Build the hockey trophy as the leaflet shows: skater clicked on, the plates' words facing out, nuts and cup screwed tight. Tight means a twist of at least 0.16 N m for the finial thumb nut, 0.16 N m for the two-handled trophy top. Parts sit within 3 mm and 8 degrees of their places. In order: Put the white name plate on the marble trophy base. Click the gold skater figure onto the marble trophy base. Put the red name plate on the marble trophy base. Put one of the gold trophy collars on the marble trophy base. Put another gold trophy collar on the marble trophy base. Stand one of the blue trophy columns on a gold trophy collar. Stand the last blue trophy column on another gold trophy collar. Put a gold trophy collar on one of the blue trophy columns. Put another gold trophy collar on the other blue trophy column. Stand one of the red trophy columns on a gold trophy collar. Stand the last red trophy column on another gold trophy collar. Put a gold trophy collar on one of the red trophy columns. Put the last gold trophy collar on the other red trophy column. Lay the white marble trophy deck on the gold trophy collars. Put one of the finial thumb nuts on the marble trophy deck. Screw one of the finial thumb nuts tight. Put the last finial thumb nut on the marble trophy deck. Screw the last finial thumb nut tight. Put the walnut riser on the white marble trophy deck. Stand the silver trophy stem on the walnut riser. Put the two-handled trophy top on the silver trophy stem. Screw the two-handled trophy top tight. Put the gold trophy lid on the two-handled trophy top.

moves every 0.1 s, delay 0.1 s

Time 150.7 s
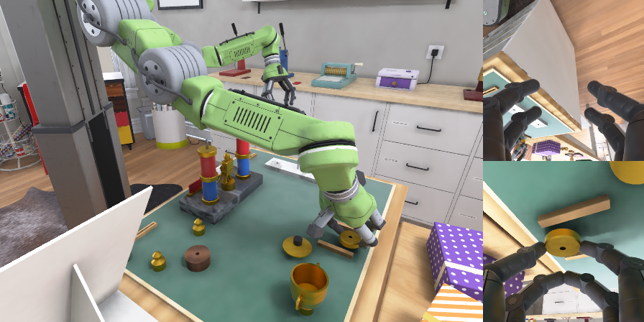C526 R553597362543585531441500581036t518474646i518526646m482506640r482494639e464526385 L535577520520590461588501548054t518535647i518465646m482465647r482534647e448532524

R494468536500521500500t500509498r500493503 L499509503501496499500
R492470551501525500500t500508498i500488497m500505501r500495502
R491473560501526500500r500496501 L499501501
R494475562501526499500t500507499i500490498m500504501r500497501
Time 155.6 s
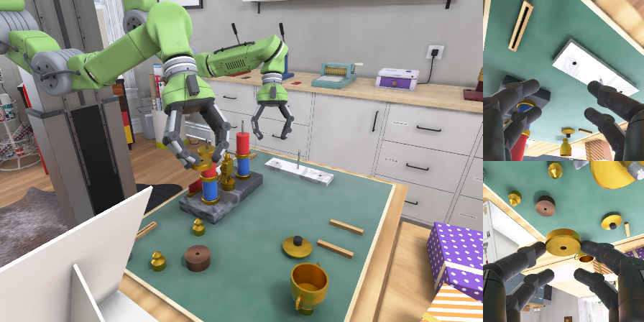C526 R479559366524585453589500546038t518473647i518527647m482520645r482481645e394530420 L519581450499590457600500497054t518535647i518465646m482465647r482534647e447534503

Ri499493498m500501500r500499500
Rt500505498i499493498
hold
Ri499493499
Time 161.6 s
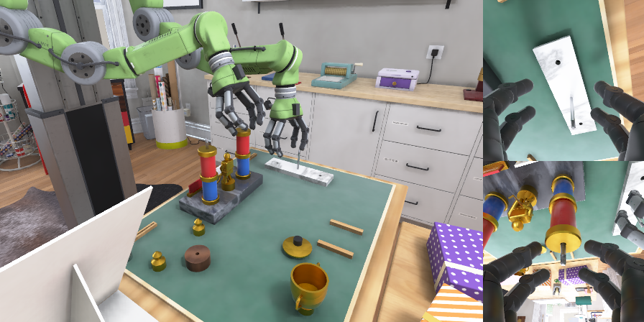C526 R500561417537584461571501570051t518467647i518533647m482528646r482472646e402527435 L532591442506599490579502562069t518543647i518457646m482458647r482542647e459526489

R502480484502495501500 L507517494507479505500
R497480472501495501500m500502500 L500512499504488502500
R493482458500497499500 L498504500501496500500
R489485447499499498500r500499500
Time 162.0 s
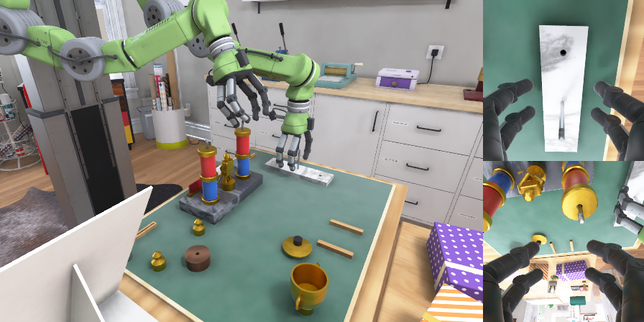C526 R502552407538586465566501575054t518465647i518535647m482534646r482466647e404524432 L535597440500600500559500581069t518543647i518457646m482458647r482542647e471516480

R487487442498500498500e498501479
R486491441499499500500e499500477
R484494440501497502500e500496474
R483497444503495503500e501493473
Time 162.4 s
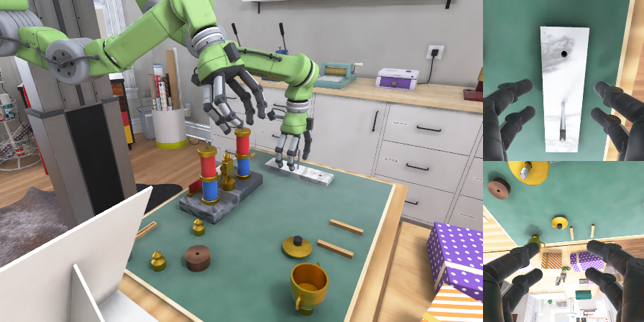C526 R497547382540585466565501576054t518465647i518535647m482535646r482466647e402524422 L535597440500600500559500581069t518543647i518457646m482458647r482542647e471517480

R482500448504494504500e503491472
R485501460504494505500e504490476
R489501474503494504500e505491482
R493501487501496502500e503494489
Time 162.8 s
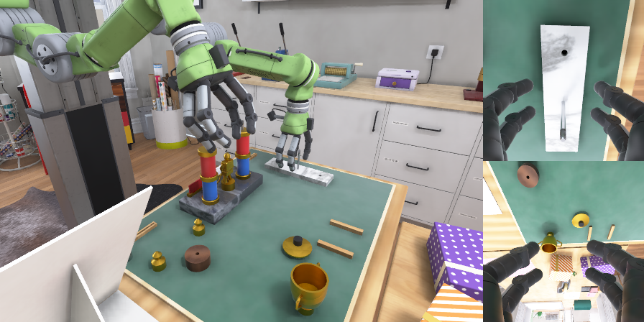C526 R491547361537589474557500582054t518465647i518535647m482535646r482465647e403521411 L535597440500600500559500581069t518543647i518457646m482458647r482542647e471517480

R497500496500499501500e502497495
Re503498498
hold
hold
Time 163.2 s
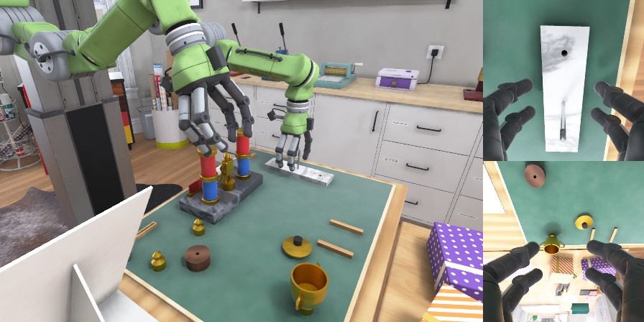C526 R490547359536590476556500583054t518465647i518535647m482535646r482465647e404520409 L535597440500600500559500581069t518543647i518457646m482458647r482542647e471517480

hold
hold
R499501501 L498500501
R499501501
hold
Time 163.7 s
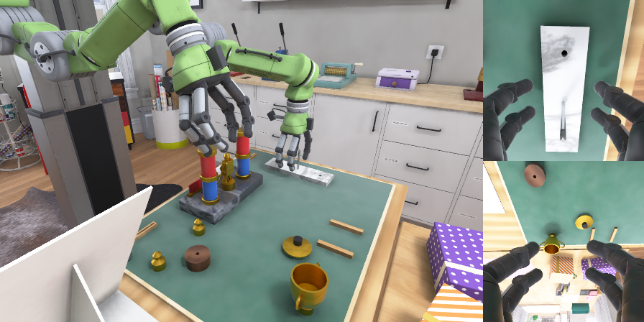C526 R491547359536590476556500583054t518465647i518535647m482535646r482465647e404520409 L535597440500600500559500581069t518543647i518457646m482458647r482542647e471517480

hold
L498504500
L498509500
L498515501
L499517501
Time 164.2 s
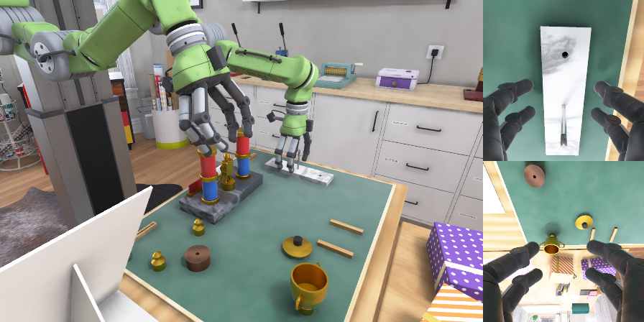C526 R490547359536590476556500583054t518465647i518535647m482535646r482465647e404520409 L535599440500600500559500581069t518543647i518457646m482458647r482542647e471517480

L499511501
hold
hold
hold
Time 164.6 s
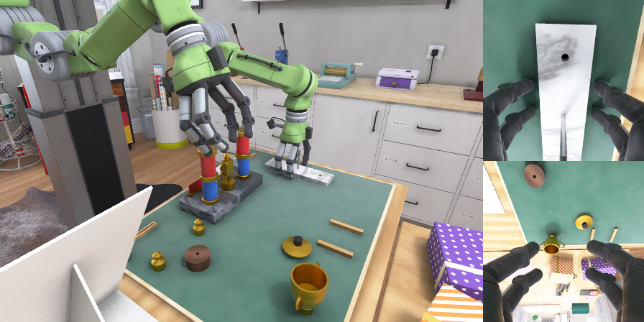C526 R491547359536590476556500583054t518465647i518535647m482535646r482465647e404520409 L535603440500600500559500581069t518543647i518457646m482457647r482542647e472517479

L499500500t500494500i500506500m500505500r500494500
Lt500489500i500511500m500511500r500489500
Lt500499500i500502500m500502500r500498500
L499500501t500493498i500511498m500512498r500489498
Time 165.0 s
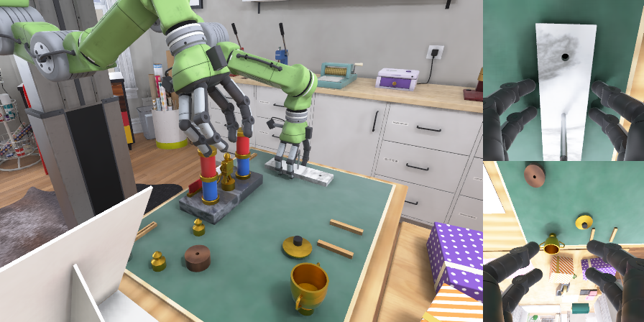C526 R490547359536590476556500583054t518465647i518535647m482535646r482465647e404520409 L535603440500600500559500581059t518537647i518462647m482462647r482538647e472517479

Lt500484496i500522494m500522494r500477494
L499498501t500473492i500536488m500536488r500464488
L498488501500502500500r500465488
L499476500500504500500t500478494i500533490m500533489r500467489
